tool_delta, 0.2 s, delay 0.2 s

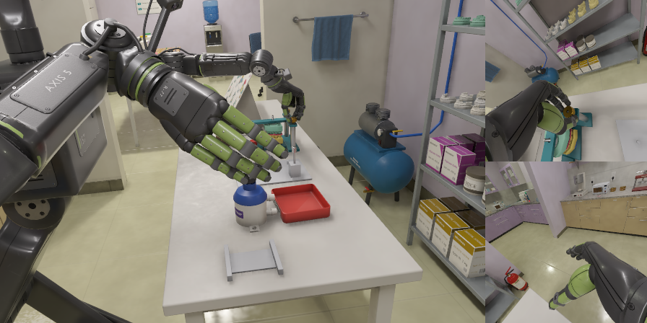R 7 168 444, 70 66 28, 36 0 -93, 96, tips 15 -12 123, 21 106 124, 4 106 125, -13 107 122, -28 104 102. L 148 375 1180, 3 100 0, -85 2 -53, 21, tips 22 -27 124, 20 -65 125, 0 -60 125, -10 -42 61, -21 -41 56. Base. Camera 497, -2 41 91, 100 6 0

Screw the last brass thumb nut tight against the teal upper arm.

R500500500500500500500t500500500i500500500r500500500 L500500500500500500480t493484497i499513498m504508498l500500500 B500500500
